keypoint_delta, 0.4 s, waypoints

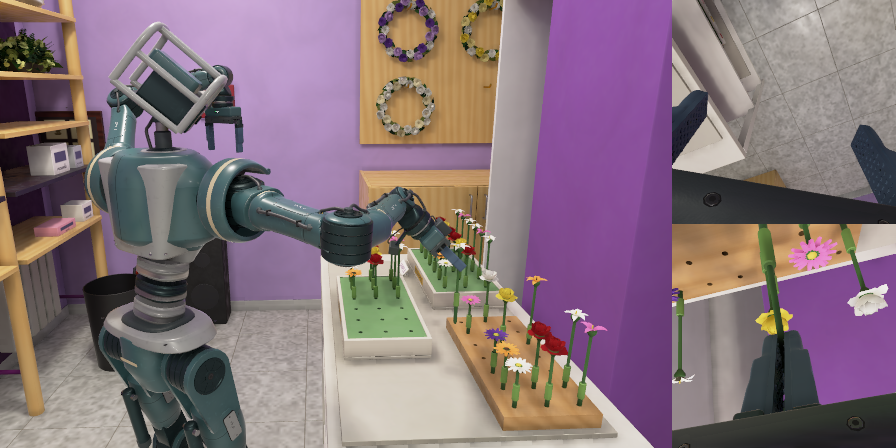R 285 398 1091, 71 70 2, -3 1 100, 4. L -339 174 1526, 0 100 0, -83 0 56, 110. Base. Camera 639, 0 26 96, 100 0 0

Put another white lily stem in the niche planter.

R403500627499501505500501496 L500500500 B500500500
